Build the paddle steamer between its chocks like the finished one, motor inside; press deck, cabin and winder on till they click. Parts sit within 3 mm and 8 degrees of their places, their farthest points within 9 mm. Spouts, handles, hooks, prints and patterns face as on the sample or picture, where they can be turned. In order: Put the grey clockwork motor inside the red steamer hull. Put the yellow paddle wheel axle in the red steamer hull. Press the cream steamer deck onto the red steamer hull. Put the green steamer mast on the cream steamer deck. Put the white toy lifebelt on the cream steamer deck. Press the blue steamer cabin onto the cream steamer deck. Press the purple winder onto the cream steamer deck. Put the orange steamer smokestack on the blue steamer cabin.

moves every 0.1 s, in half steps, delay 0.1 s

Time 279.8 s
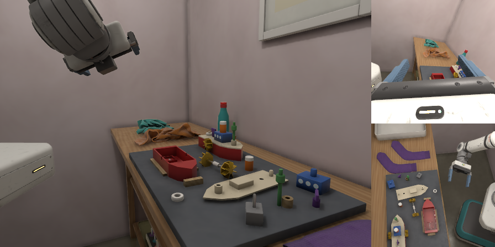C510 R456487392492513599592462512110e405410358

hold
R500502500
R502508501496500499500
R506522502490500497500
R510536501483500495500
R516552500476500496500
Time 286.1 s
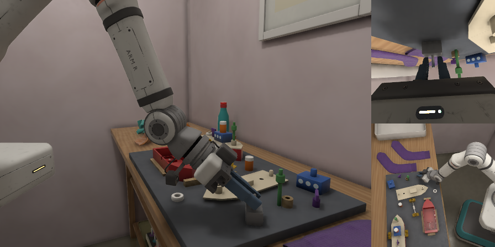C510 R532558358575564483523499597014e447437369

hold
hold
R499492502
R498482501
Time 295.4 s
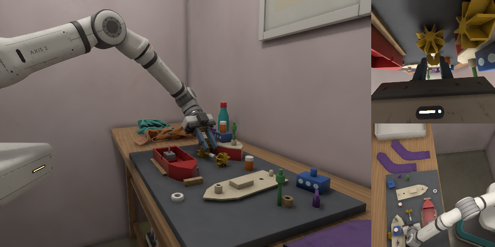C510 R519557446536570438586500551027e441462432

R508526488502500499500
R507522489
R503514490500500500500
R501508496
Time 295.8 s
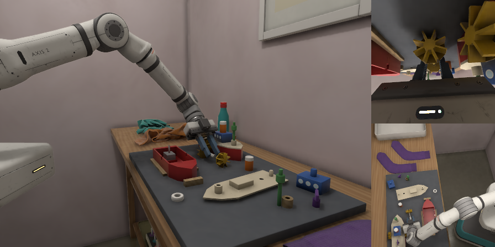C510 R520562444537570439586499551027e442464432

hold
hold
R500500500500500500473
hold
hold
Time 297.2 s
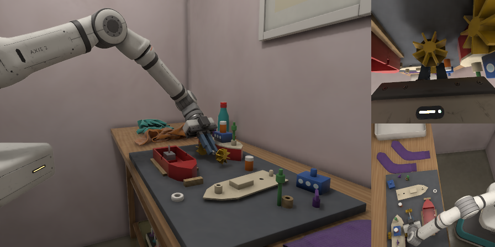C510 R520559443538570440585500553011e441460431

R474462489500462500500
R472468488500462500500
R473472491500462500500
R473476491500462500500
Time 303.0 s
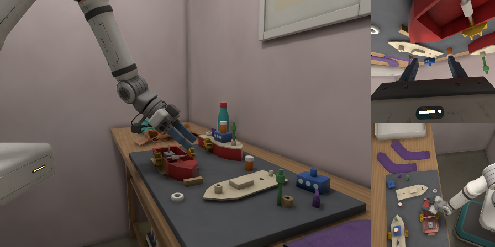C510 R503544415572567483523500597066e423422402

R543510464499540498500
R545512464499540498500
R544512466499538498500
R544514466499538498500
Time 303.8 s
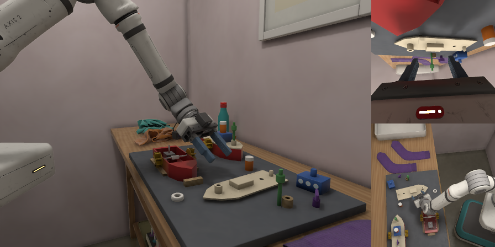C510 R522550401554565446570500571066e439437407

R539522471498532499500
R534520474498526499500
R524516482499518498500
R516512488499512498500
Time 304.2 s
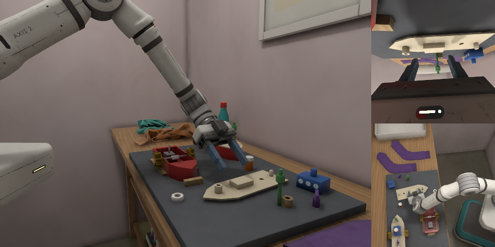C510 R530554395541564435584500554066e447448407

R506508493
hold
hold
hold
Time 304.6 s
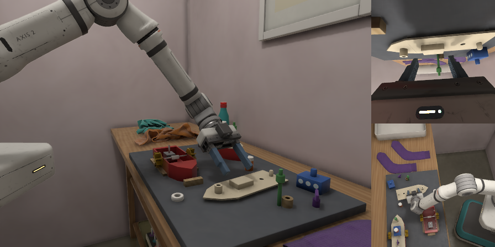C510 R531556394539563433586500551066e450451407

R503508497
R506516493
R508524488502500501500
R508526488
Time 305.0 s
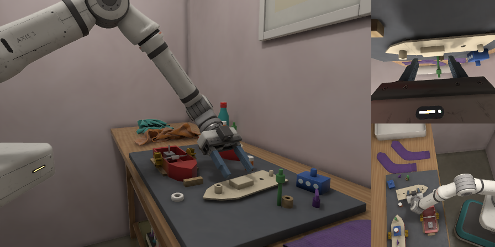C510 R531557393540563433586500551066e451452407

R505522489
R504514493
R503506497
hold
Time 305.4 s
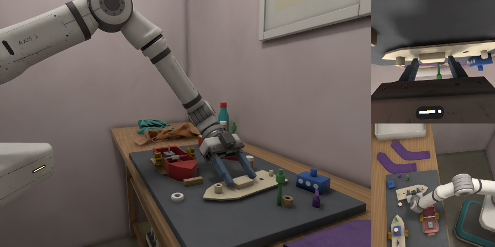C510 R533562391539564434586500551066e453455406

hold
R500498500500500500460
R500498500500500500460
R500500500500500500460
R500500500500500500460
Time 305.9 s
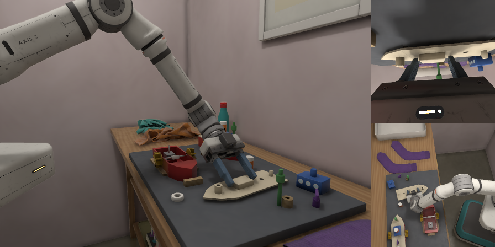C510 R533562391540564434586500551062e453455406

R498500499500500500460
R498500499500500500490
R500498500500500500490
R500488500500500500490
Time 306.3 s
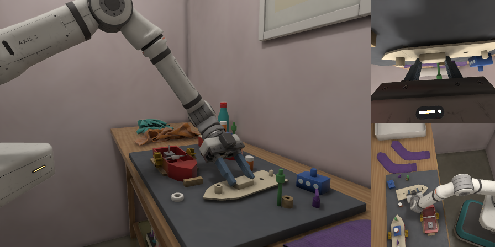C510 R533562391540564434586500551051e453455406

R498472501500498500500
R492446506500492500500
R486428515500484500500
R477426525500474500500
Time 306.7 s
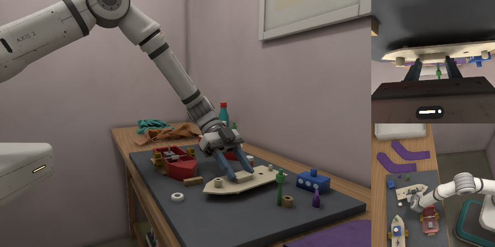C510 R532557392541564435585500553051e451451405

R469438531500466500500
R466452534500462500500
R466464534500462500500
R466474534500462500500
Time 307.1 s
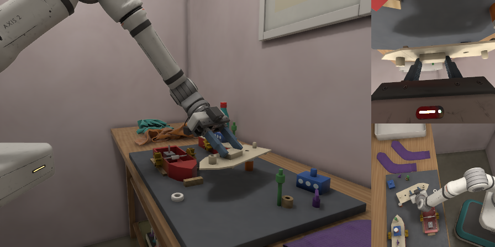C510 R527545397553564444573500568051e440436404

R463480536500462500500
R463482536500462500500
R463486536500462500500
R463490536500462500500
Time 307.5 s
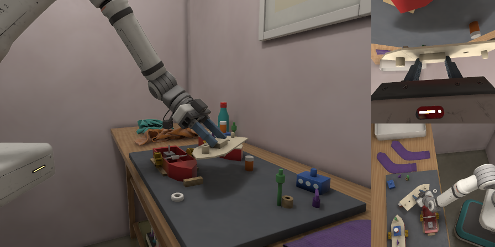C510 R520540404566564460552500585051e430427402

R463494538500462500500
R463496538500462500500
R463500538500462500500
R461502537500462500500
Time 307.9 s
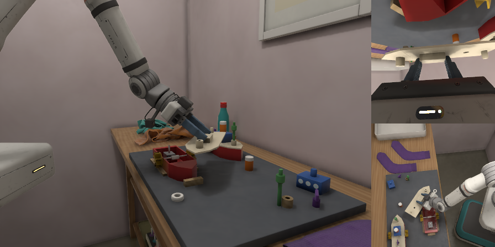C510 R512538411574563479527500596051e424422400

R461504537500462500500
R459506537500462500500
R459510537500462500500
R459514537500462500500
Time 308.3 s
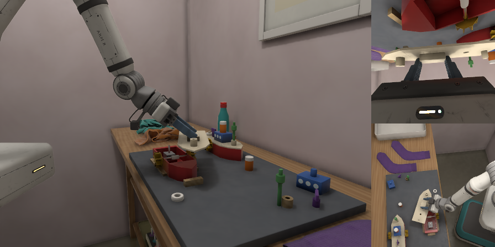C510 R503539420577563502497500600051e420419398

R459518537500462500500
R461522535502464501500
R467526530502470501500
R478528519500480500500
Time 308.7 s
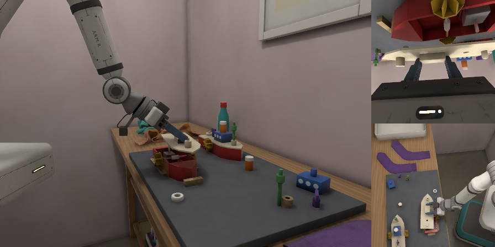C510 R494542427574563522471500596051e420419398

R489526511500488500500
R495516505
hold
hold
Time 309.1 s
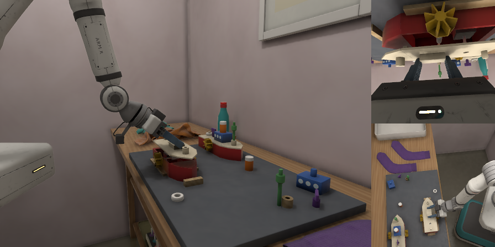C510 R491547430571563530462500592051e424422399

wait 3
R500502500
R501506498
R501510498
R500514500
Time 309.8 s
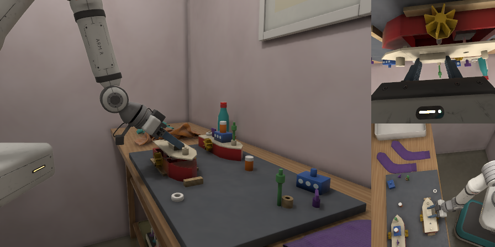C510 R491548430571563530462500592051e425422399

R500518500
R500518500
R500516500
R498516499499500502500
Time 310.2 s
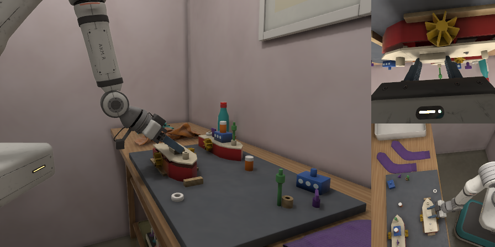C510 R491551430572563530462500592051e427425401

R498518499
R500520500497500503500
R500524500
R500530500498500506500
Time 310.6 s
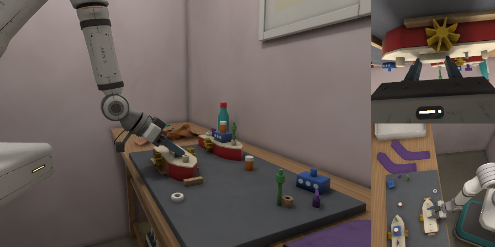C510 R491553430571563530462500592051e429426402

R500532500
hold
R500526500
R500518500497500505500
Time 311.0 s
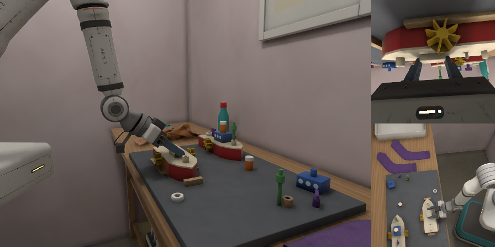C510 R491553429572563530462500592051e430427402

R500516500
hold
hold
R500508500499500504500
R500502500499500502513
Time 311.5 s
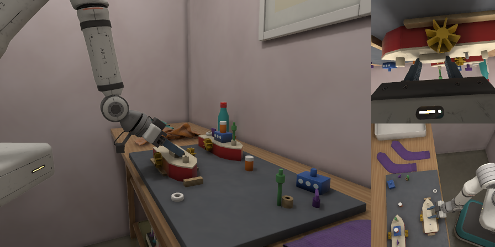C510 R491553429572563530462500592051e429427402

hold
hold
hold
R498496499
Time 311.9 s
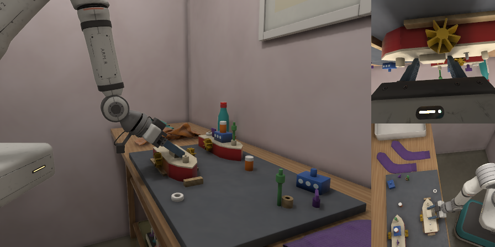C510 R491554430571563530462500592064e429427402

R495488497
R494476490500502500500
R511466466500508500500
R532460442500514500490
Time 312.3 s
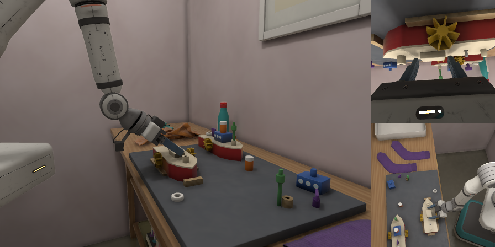C510 R491552429571564530462500592064e427425400

R556464422500518500500
R569470415501522498479
R578480411499524498500
R580484412499524498477
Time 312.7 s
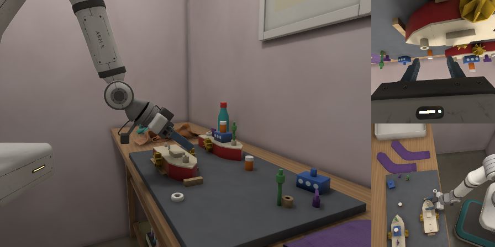C510 R501544415575563521473499596055e425421391

R582488412500524500500
R581492414500524500500
R583494417501522498500
R585498417501522498500
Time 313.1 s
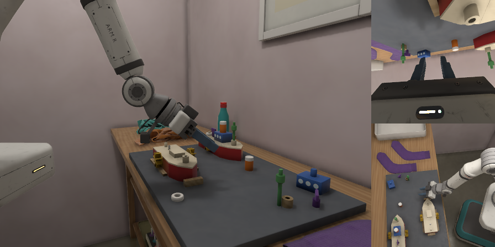C510 R518541397577563508490500599032e430423384

R585502417501522498500
R582508421498522499500
R575514431498518499500
R565518445500514500500
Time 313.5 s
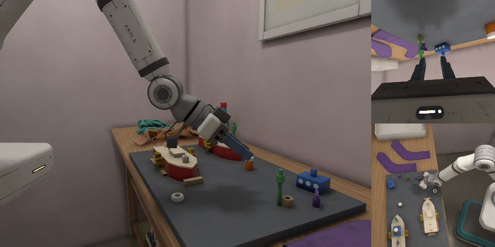C510 R535542380578562496505500600032e438428378

R545520464501510498500
R526518482
R509510496
R502502499
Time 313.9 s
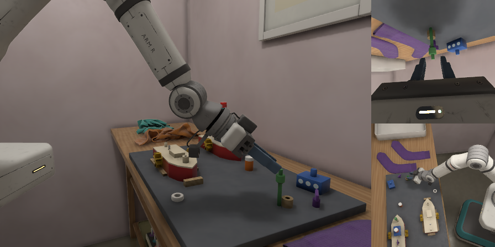C510 R545545372578562491512499599032e445435375

hold
hold
R504510501
R508518500499500502500
R513526499
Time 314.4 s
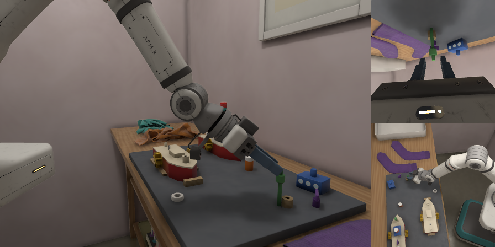C510 R546546372578562491512500599032e446436375

R515526498
R511522499498502499500
R508514500
R504508501500500500500
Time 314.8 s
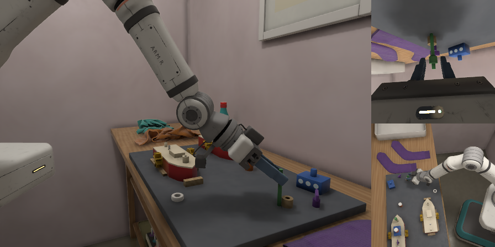C510 R549552372578562490512500599032e449440375

hold
hold
R500498500500500500468
hold
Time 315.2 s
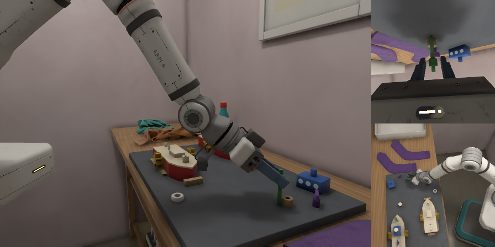C510 R549553372578562490513500599032e450441375

hold
hold
hold
hold
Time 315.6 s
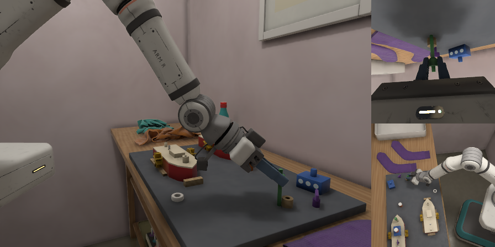C510 R550553372577562490513500599018e450441375

R498498499
R495490503
R487480509500496500500
R468470527500490500500
R447464544500484500500
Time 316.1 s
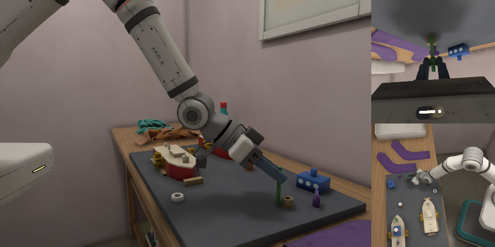C510 R549552372578562490513500599017e449439375

R430462560500480500500
R422464566500476500500
R417466571500474500500
R417468571502474501500
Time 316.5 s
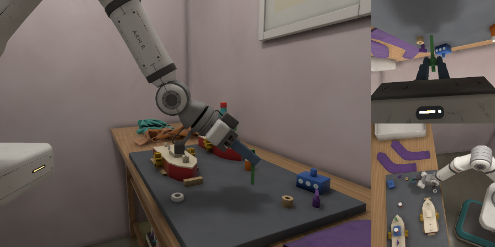C510 R535544383578562501499501600017e439430378

R414470572502474501500
R415472570500474500500
R414474572500474500500
R417478571500474500500
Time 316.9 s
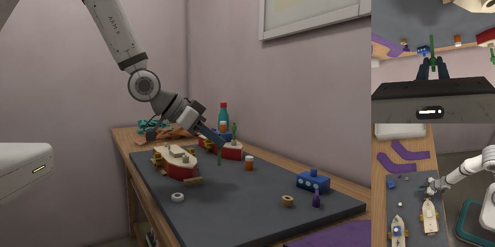C510 R520538396577562513483500598017e427420381

R423484564502476501500
R436492553502480501500
R457502536500486500500
R476508518500492500500
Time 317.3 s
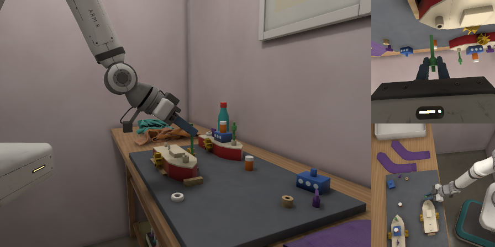C510 R502534410574562528465500594017e418415384

R492508508
hold
hold
hold
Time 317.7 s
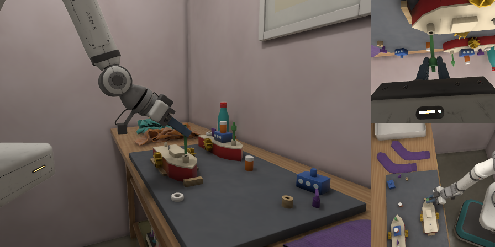C510 R498535413573562530461500592017e418415385

R500502500
R500506500
R500512500
R500516500
R500518500
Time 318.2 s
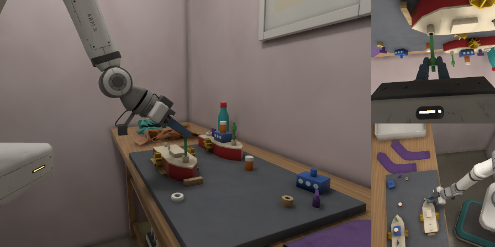C510 R499537413573562530462500592017e419416385

R500518500
R500518500
R500518500
R500516500499500502500
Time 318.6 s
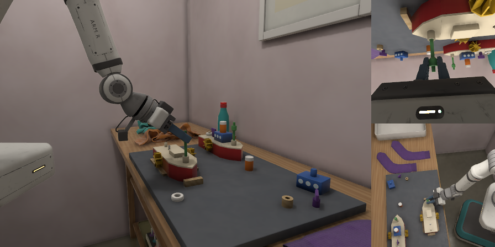C510 R499540413573562530462500592017e423418386

R500514500
R500514500499500502500
R500518500499500504500
hold
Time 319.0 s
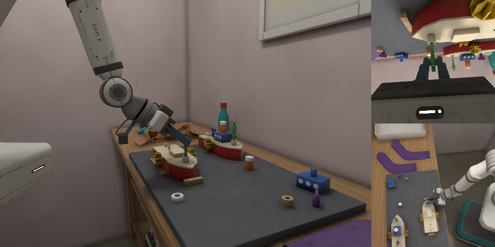C510 R499542413573562530462500592017e425419386

hold
R500510500499500502500
R500502500
hold
hold
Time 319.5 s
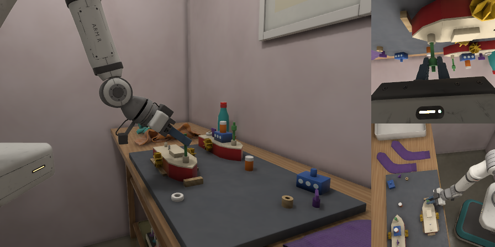C510 R499542413573562530462500592017e424419386

R500500500500500500500
hold
R500500500500500500513
hold
hold
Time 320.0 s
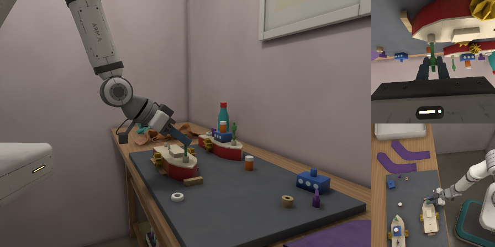C510 R499542413572562530462500592018e424419386

hold
R498498499
R494492498
R489480495
